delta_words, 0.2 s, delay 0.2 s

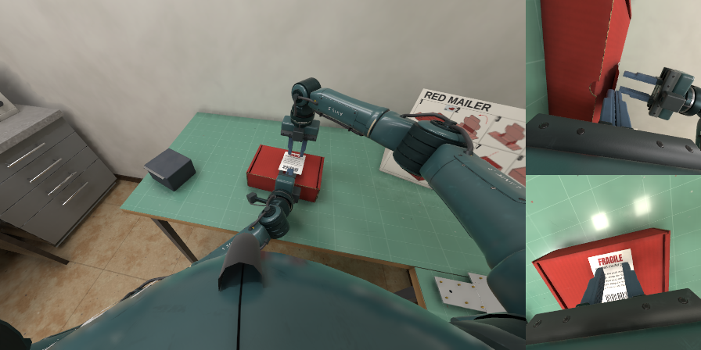R 115 443 498, 0 100 0, 96 0 -29, 30. L 87 455 408, 29 21 93, 7 -98 20, 0. Base. Head -5 49. Camera 550, 0 75 66, 100 0 0

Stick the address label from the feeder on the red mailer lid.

R down 20 tipaway 0 L up 3 open 14 B500500500 E500500
